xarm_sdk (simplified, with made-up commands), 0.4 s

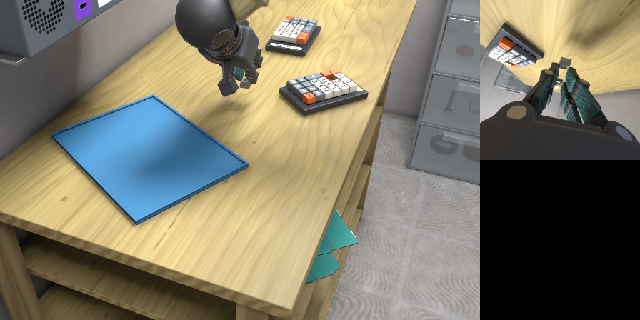R 753 -537 81, -10 -73 -68, 99 -14 1, 15. Camera 555 317 539, 19 -77 -61, -97 -25 1
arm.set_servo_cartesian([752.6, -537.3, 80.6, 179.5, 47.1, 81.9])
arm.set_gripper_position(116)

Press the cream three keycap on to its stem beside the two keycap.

arm.set_servo_cartesian([651.5, -598.8, 79.2, 179.9, 47.4, 53.1])
arm.set_gripper_position(43)
